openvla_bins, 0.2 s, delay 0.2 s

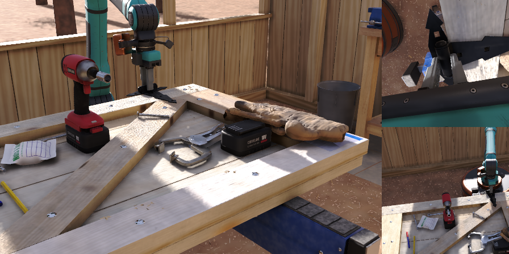R -146 -140 1483, 2 94 35, 61 26 -74, 21. Camera 1292, -2 -94 -35

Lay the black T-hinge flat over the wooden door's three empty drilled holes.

128 128 128 128 128 129 86
